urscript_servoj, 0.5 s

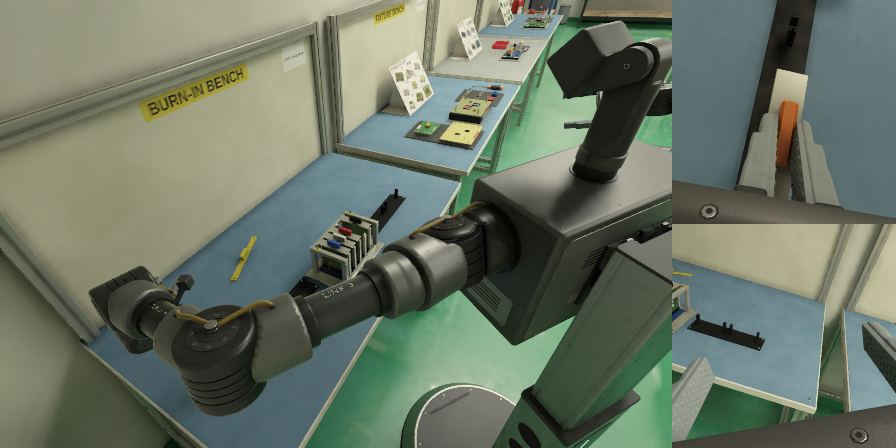R joints -16 65 61 120 -63 28 -124, 426 -454 409, 71 67 -21, 69 -59 42, 110. L joints 70 102 -79 76 -73 43 -166, 306 672 186, 36 -50 -78, -82 -57 -1, 11. Torso joints 797. Base. Camera -250 579 842, 73 -28 -63, -40 -91 -6
servoj([-0.2722, 1.1407, 1.0634, 2.0933, -1.1082, 0.4943, -2.1713]) # right
rq_move(0) # right
servoj([1.2187, 1.7738, -1.3787, 1.3291, -1.2773, 0.7572, -2.9033]) # left
rq_move(229) # left
set_torso([0.797])
set_base([0.000, 0.000, 0.0000])

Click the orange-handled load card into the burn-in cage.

servoj([-0.2729, 1.1398, 1.0630, 2.0925, -1.1086, 0.4949, -2.1736]) # right
servoj([1.2115, 1.8978, -1.1215, 1.7044, -1.1891, 0.6401, -2.3527]) # left
rq_move(255) # left
set_base([0.000, 0.000, 0.0002])
